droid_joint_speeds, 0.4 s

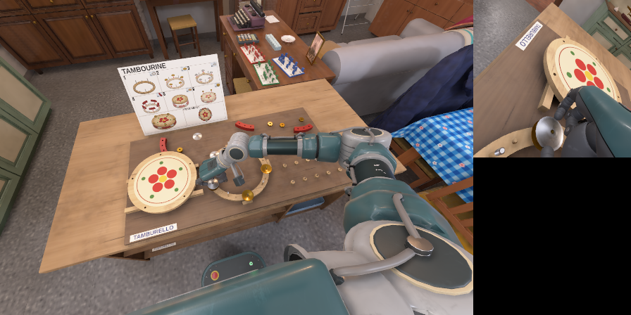R joints 55 43 -87 106 77 -43 -29, 416 -8 47, -1 0 -100, 9 100 0, 24, tips 16 19 107, 17 73 108, 6 45 63, -10 42 56, -22 41 51. Torso joints 773. Base. Camera 120 -22 680, 52 -14 -84, -27 -96 0

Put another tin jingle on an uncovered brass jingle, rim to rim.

[0.00, -0.02, 0.00, -0.02, 0.00, 0.00, 0.00, 0.90, 0.000, 0.000, 0.000, 0.000, 0.000, 0.000, 0.000, 0.000, 0.000, 0.000, 0.000, 0.000, 0.000, 0.000, 0.000, 0.000, 0.000, 0.000, 0.000]
